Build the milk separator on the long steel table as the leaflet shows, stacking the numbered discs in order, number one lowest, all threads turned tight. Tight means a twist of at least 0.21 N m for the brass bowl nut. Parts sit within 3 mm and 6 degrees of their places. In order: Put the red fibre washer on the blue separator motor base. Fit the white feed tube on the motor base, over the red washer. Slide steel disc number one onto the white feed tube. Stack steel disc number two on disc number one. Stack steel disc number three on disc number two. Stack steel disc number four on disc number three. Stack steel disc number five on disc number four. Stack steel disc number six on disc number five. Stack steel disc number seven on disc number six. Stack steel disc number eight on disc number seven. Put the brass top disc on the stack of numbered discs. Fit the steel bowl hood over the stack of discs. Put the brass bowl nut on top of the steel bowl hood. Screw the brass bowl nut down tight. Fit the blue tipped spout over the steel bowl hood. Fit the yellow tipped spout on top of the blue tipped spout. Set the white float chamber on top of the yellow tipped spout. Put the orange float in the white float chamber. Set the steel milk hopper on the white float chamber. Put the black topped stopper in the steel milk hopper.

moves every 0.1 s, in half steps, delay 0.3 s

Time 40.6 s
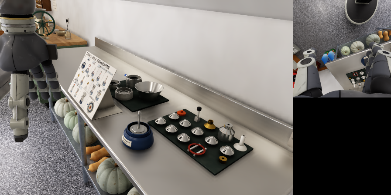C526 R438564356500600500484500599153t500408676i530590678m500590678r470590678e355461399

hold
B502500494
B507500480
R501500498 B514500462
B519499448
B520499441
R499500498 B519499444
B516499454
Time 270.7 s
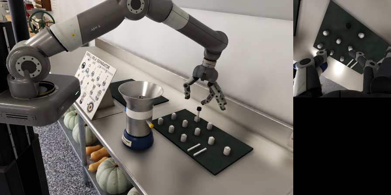C526 R571611482492600505592509462056t500453676i530624657m500532678r470625657e488509449

R515526524497492492500t500504499i500501500m500500499r500500501
R507522509498496496500t500507498i500499501m500493498r500499501
R504514502t500503500i500501500m500506501r500501499
hold
Rt500500501r500503497
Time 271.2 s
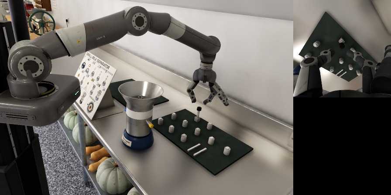C526 R579619496504600499597496477034t500466675i530624657m500523677r470624658e489523459

Rm500503501
hold
hold
R500516500r500504496
R500532500
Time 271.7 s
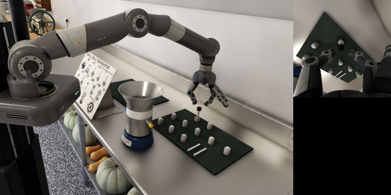C526 R579621497505600499597495478038t500468676i530625657m500529678r470622659e490524459

R498536500
R500528500
R500520500
R500514500
R500508500
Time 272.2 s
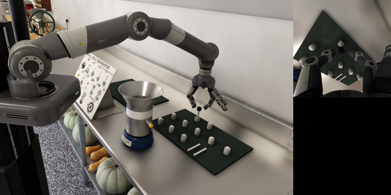C526 R579627497504600499597495478038t500468676i530625657m500529678r470622659e490527459

hold
hold
Rt500504500m500496500r500503498
Rt500512500m500488500
Rt500503499i500499501m500495499r500501499
Rt500502500i500501500m500498500r500501499
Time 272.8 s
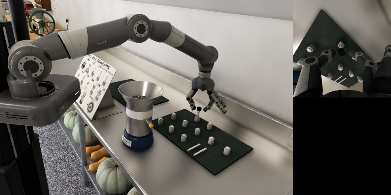C526 R579630497505600499597495477038t500468676i530625657m500529678r470622659e491529459

Rt500505500m500496500
Rt500504500m500496500
Rt500505500m500495500
Rt500502499i500499500m500496498
Rt500506498i500497502m500490496r500495504
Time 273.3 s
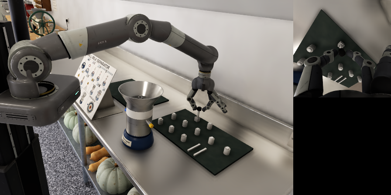C526 R580630497505600499597495477022t500476676i530625657m500521678r470624657e491529459

Rt500510496i500494505m500484493r500493506
R498494500t500511496i500493506m500484494r500493506
R498466500i500494505m500484494r500492506
R498432500i500495504r500492506
R492406495i500495503r500492506
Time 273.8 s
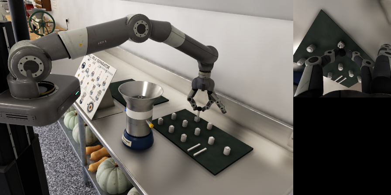C526 R579630497504600499597495477018t500478675i530616664m500519677r470620661e491529459

R483400488i500497502r500492505
R468402480i500498501r500492505
R451408470i500496503r500493504
R436420461r500492504
R429432456
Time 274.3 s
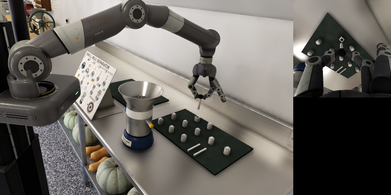C526 R577609495505600499597495477018t500478675i530609670m500519677r470608670e487516458

R423438453i500501499r500494503
R421440451r500495502
R421442451
R421442451
R421442451
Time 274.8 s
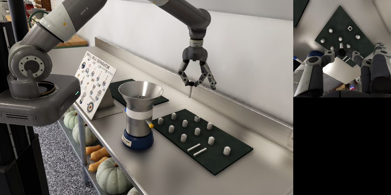C526 R561590486506600499597494478018t500478675i530605672m500519677r470599674e471488450

R421440451
R421440451
R421442451
R421442453
R421442453
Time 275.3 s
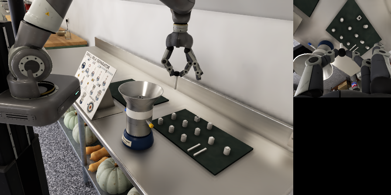C526 R539574472506600499597494477018t500478675i530603674m500519677r470595676e449469439

R421444451
R419452451
R419478451
R423510453
R446542466
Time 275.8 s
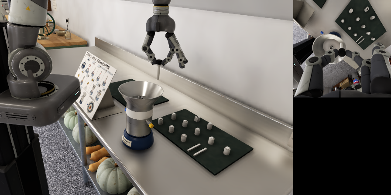C526 R515557458506600499597494478018t500478675i530603674m500519677r470595676e425459424

R470562481
R489564493
R498552498
R498534498
R498520498
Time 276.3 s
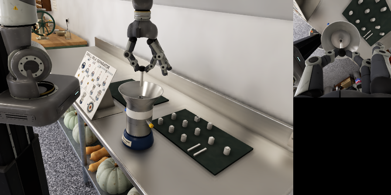C526 R499565449505600499597495478018t500478675i530603674m500519677r470595676e411457416

R500510500
hold
hold
hold
hold
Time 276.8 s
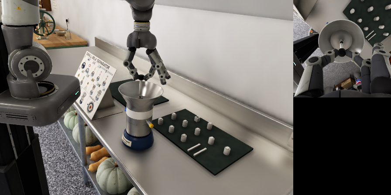C526 R499572448504600499597495477018t500478675i530603674m500519677r470595676e414457418

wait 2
R502504502
R504508502
R504514502500500502500
R502516500
R500516498
R498514498
R498508500
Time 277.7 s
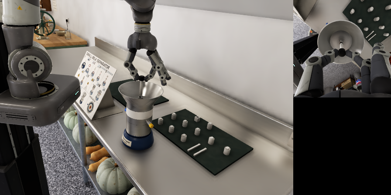C526 R500574449504600499597496477018t500478675i530603674m500519677r470595676e416457419

hold
hold
Rt500514494i500506496m500480492r500501500
Rt500524489i500508495m500466483r500504498
R500502500t500531484i500507496m500455474r500502499
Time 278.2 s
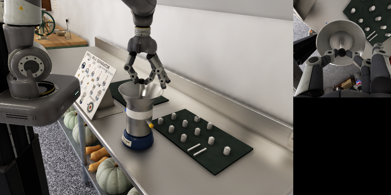C526 R500577449504600499597496477018t500478675i530603674m500519677r470595676e418458419

R498508498t500531484i500505497r500500499
R496514498i500501499m500455474r500498501
R496520498
R498524500500500500500r500499501
R498524500
R498522500
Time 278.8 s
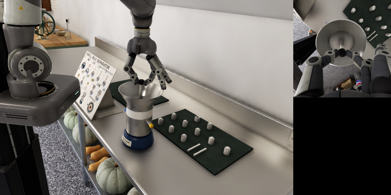C526 R499578449504600499597496477016t500480674i530608671m500519677r470596675e418458420

R498518500
hold
hold
R498518498
R498520498
Rt500529486i500504497m500454473r500499500
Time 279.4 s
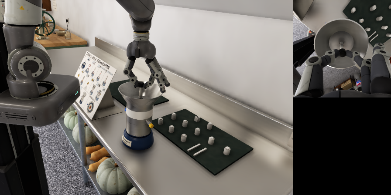C526 R499581449505600499597495477016t500480674i530604673m500519677r470595676e419458420

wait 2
R498512500t500515494i500503498m500474489
R498504500t500501500i500502499m500499500r500501500
R500504498t500499500i500502499m500501500
R500504498t500498500m500502500
R500502500t500496500m500502500
R500494500t500491500i500506496m500508500r500508496
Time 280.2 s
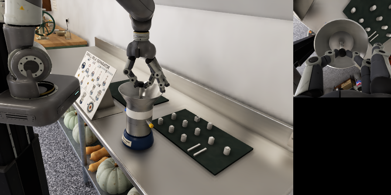C526 R499581449505600499597495477017t500479674i530602674m500520677r470595676e419458420

R500472500t500479501i500513491m500519500r500517491
R500446500t500474501i500510493m500524500r500517490
R500430502t500472501i500514489m500526500r500516489
R501426508i500510492r500514489
R508436533i500509493m500510500r500511491
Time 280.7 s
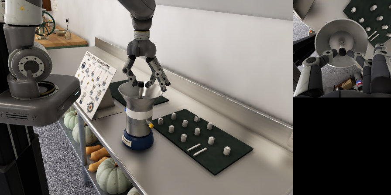C526 R499580449504600499597496477030t500473674i530605672m500526677r470599674e418458420

R515452560i500506495
R522468577r500504497
R521478581r500502499
R518482572
R513484560
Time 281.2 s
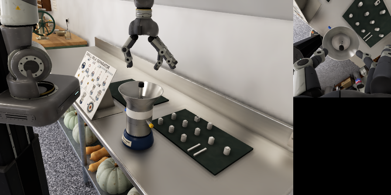C526 R501561455504600499597495477088t500443676i530623659m500555678r470623658e414457418

R511488548
R510492537
R507494525
R502496516
hold
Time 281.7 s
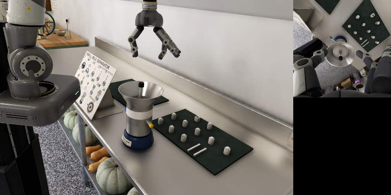C526 R506556474504600498597496477089t500443676i530624657m500555678r470625657e422459425

hold
R502500500
hold
hold
hold
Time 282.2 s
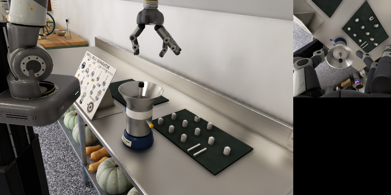C526 R506555478504600499597496477089t500443676i530624657m500555678r470625657e424459427

hold
hold
hold
hold
hold
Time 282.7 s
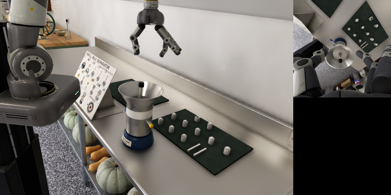C526 R507555478504600499597496477089t500443676i530624657m500555678r470625657e424459427

hold
hold
hold
hold
hold
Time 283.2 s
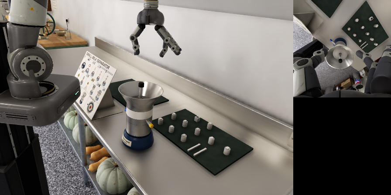C526 R507555478504600499597496477089t500443676i530624657m500555678r470625657e424459427

done
